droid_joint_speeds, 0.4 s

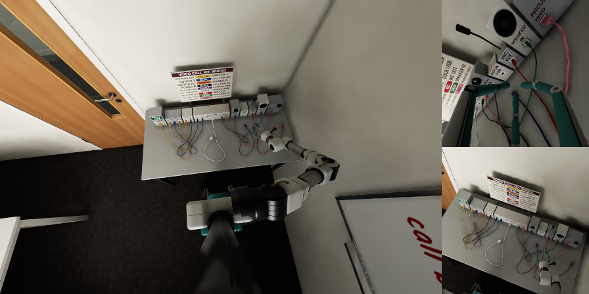R joints 39 68 -82 79 -105 -14 0, 618 -377 69, 84 24 -48, -46 -14 -88, 28, tips 0 -21 199, 18 10 199, -17 11 200. Torso joints 483. Base. Camera 31 -19 1202, 36 -4 -93, -13 -99 -1

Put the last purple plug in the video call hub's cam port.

[-0.33, 0.06, 0.28, 0.22, 0.43, 0.07, -0.57, 0.84, 0.000, 0.000, 0.000, 0.000, 0.000, 0.000, 0.000, 0.000, 0.000, 0.000, 0.000, 0.000, 0.000]
